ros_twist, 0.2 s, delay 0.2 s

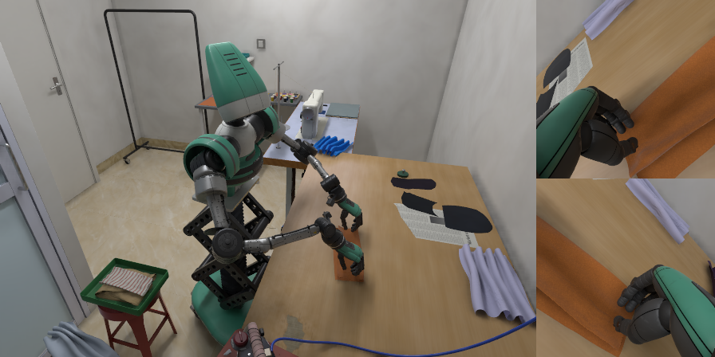R 548 -155 835, -1 0 -100, 95 32 -1, 13, tips 15 33 124, 21 61 125, 4 61 125, -13 61 122, -28 63 109. L 511 71 835, -2 -1 -100, -100 -8 2, 13, tips 15 -33 124, 21 -61 125, 4 -60 125, -12 -62 122, -28 -63 109. Base. Camera 613 -1075 1731, -33 80 -51, 93 38 -1

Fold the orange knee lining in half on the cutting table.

right_twist: {linear: {x: -0.001, y: 0.003, z: -0.037}, angular: {x: 0.00, y: 0.00, z: 0.00}}
right_gripper: {position: 0.014}
right_thumb: {thumb_x: 0.000, thumb_y: 0.000, thumb_z: 0.000}
right_index: {index_x: 0.000, index_y: 0.000, index_z: 0.000}
right_middle: {middle_x: 0.000, middle_y: 0.000, middle_z: 0.000}
right_ring: {ring_x: 0.000, ring_y: 0.000, ring_z: 0.000}
right_little: {little_x: 0.000, little_y: 0.000, little_z: 0.000}
left_twist: {linear: {x: 0.002, y: 0.000, z: -0.036}, angular: {x: 0.00, y: 0.00, z: 0.00}}
left_gripper: {position: 0.013}
left_thumb: {thumb_x: 0.000, thumb_y: 0.000, thumb_z: 0.000}
left_index: {index_x: 0.000, index_y: 0.000, index_z: 0.000}
left_middle: {middle_x: 0.000, middle_y: 0.000, middle_z: 0.000}
left_ring: {ring_x: 0.000, ring_y: 0.000, ring_z: 0.000}
left_little: {little_x: 0.000, little_y: 0.000, little_z: 0.000}
cmd_vel: {linear: {x: 0.000, y: 0.000}, angular: {z: 0.00}}
